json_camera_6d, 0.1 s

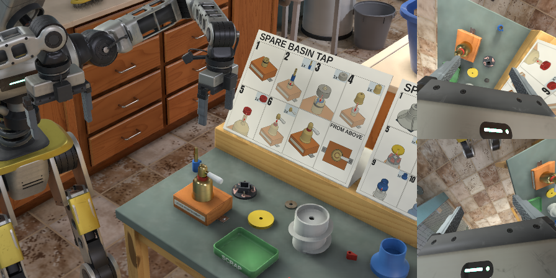R -313 -32 1348, 0 84 55, 82 -32 48, 110. L 19 -68 1614, -6 88 47, 56 -36 74, 110. Base. Camera 1052, 0 -84 -55
{"right": {"position": [-0.313, -0.032, 1.348], "rotation": [-0.574, -0.448, 0.686, 0.819, -0.316, 0.479], "gripper": 0.110}, "left": {"position": [0.019, -0.068, 1.614], "rotation": [-0.824, -0.309, 0.474, 0.563, -0.363, 0.742], "gripper": 0.110}, "base": [0.000, 0.000, 0.000]}

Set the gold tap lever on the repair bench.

{"right": {"position": [-0.313, -0.032, 1.348], "rotation": [-0.574, -0.447, 0.686, 0.819, -0.316, 0.480], "gripper": 0.110}, "left": {"position": [0.015, -0.063, 1.620], "rotation": [-0.838, -0.313, 0.446, 0.537, -0.341, 0.771], "gripper": 0.110}, "base": [0.000, 0.000, 0.000]}
